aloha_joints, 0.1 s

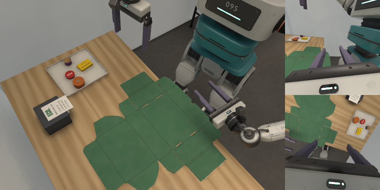R joints 125 41 -105 92 -64 98 -130, 459 -218 338, 0 0 -100, 0 -100 0, 128. L joints 80 56 -112 96 -8 66 -100, 343 84 175, -37 -91 -18, -91 31 29, 60. Torso joints 362. Base. Camera 925 218 947, -42 -33 -85, -66 75 4
[1.400, 0.976, -1.947, 1.680, -0.144, 1.150, -1.743, 0.47, 2.185, 0.720, -1.825, 1.610, -1.110, 1.715, -2.277, 1.00, 0.362, 0.000, 0.000, 0.000]

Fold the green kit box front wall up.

[1.324, 1.036, -1.986, 1.698, -0.015, 1.130, -1.689, 0.42, 2.183, 0.721, -1.827, 1.614, -1.112, 1.713, -2.276, 1.00, 0.364, 0.000, 0.000, 0.000]
